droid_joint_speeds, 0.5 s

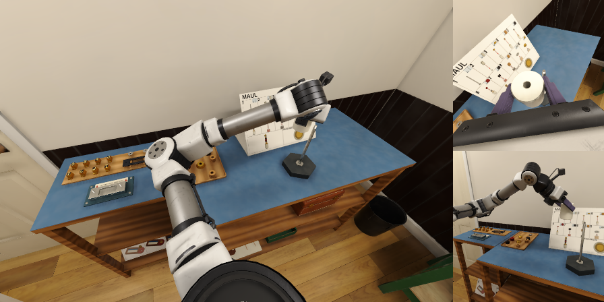R joints -45 86 66 119 124 81 -52, 806 -126 310, 75 -23 -62, -29 -96 1, 56. Torso joints 687. Base. Head 13 44. Camera 250 19 632, 70 16 -69, 23 -97 0

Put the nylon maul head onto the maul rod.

[0.30, 0.07, 0.06, -0.32, 0.08, -0.05, -0.02, 0.58, 0.000, 0.000, 0.000, 0.000, 0.00, 0.00]
